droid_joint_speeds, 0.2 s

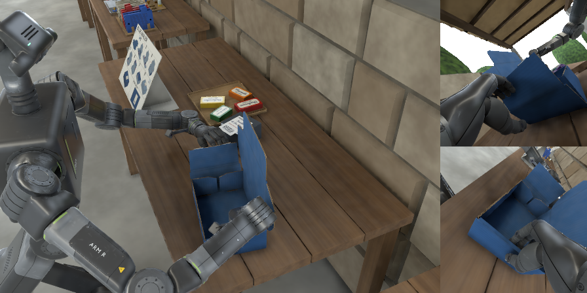R joints 54 41 -54 82 95 -78 -67, 476 -181 61, 1 0 -100, -10 100 0, 3, tips 16 35 124, 24 54 125, 4 53 124, -12 51 121, -27 51 109. L joints 22 40 -26 79 143 -59 -100, 479 166 91, 28 -79 -54, -18 51 -84, 61, tips 15 -9 125, 20 -85 125, 4 -85 125, -13 -85 121, -27 -87 109. Torso joints 294. Base. Camera 322 -920 973, 13 78 -61, 98 -20 -6

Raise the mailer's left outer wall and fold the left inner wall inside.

[0.00, 0.00, 0.00, 0.00, 0.00, 0.00, 0.00, 0.99, 0.000, 0.000, 0.000, 0.001, 0.005, 0.003, 0.000, 0.000, 0.000, 0.000, 0.000, 0.000, 0.000, 0.000, 0.000, 0.35, -0.35, -0.24, -0.35, -0.09, -0.40, -0.01, 0.36, 0.000, 0.000, 0.000, 0.005, 0.002, 0.000, 0.000, 0.000, 0.000, 0.000, 0.000, 0.000, 0.000, 0.000, 0.000, 0.000, 0.000, 0.000, 0.00]
